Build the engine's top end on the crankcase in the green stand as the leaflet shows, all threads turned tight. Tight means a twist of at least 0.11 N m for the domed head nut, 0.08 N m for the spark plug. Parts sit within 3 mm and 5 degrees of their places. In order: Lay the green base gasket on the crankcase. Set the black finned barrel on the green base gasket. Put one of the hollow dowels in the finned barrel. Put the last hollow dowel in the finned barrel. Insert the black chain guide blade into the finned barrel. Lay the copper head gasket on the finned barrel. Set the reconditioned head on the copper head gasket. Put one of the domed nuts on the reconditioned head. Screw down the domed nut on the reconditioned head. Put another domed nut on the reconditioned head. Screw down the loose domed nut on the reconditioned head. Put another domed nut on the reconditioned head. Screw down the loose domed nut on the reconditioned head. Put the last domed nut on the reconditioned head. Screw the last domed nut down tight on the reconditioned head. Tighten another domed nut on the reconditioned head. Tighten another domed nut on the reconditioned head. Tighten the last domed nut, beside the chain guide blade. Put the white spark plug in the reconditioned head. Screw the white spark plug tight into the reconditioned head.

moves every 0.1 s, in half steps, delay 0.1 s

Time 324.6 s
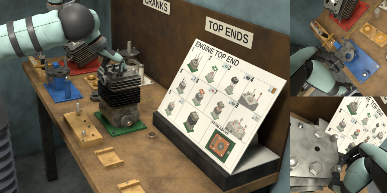C526 R477620536499600500598501480004t513527590i515549591m505537553e458554469 L419606602519591462542458419032t513484605i520439605m505438605e352541623

R502498497502398501500t501499500i500501500
R503496495500390500500t500498500i499502500e512544406
R501496498500390500500t499497500i499502500
R499498502502390501500t499497500i499503500
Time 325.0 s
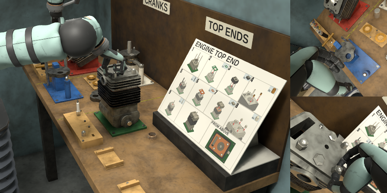C526 R477620536499600499590501543007t515525590i515551591m505537554e461562453 L419606601519591462542458419032t513484605i520439605m505438605e352541623

R499498502502390501500t500498500
R499496502503390502500t501500500i500503500m500500501
R499494502503390502500m500499504
R499496502504390500500t500502500i500497500m500499508
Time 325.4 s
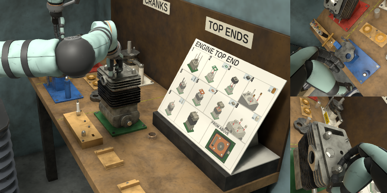C526 R477620537500600498529502596011t514522590i515554591m505537554e461569442 L419606602519591462542458419032t513484605i520439605m505438605e352541623

R499498502503390502500t500505500i500495500
R496498502502390501500
R494496501500390500500i500501500
R494496498500406500500t500502500
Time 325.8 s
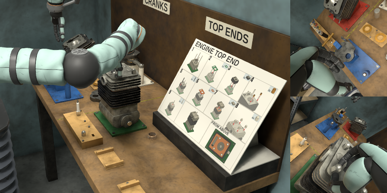C526 R478620537500600499448500586005t514526590i515552592m505536562e463579453 L419606601519591462542458419032t513484605i520439605m505438605e352541623

R495496497500484500500t500500501e498516522
R498496496498566499500t500500499i501495498
R500496493499602497500t501504497i502491497m500500498
R500498493501610498500t501507496i502490496m500500497
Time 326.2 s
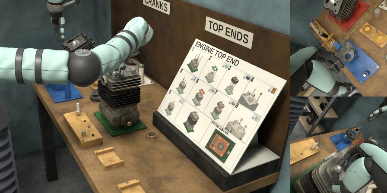C526 R477620538500600499437501577006t514527591i515553592m505536562e462581456 L419606602519591462542458419032t513484605i520439605m505438605e352541623

R500498496501610498500
R500498496501610498500t501506498i501491496m500500497
R499498494501610498500
R498498496501610498500t501507497m500500497
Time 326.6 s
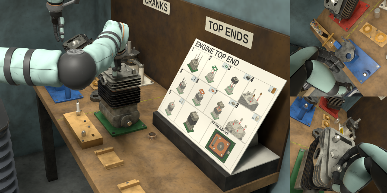C526 R478620537500600499515501599003t515528589i516550591m505536559e462575442 L419606601519591462542458419032t513484605i520439605m505438605e352541623

R498498496501610498500
R498496496501610498500m500500497
R497496498501610498500
R497496498499610497500
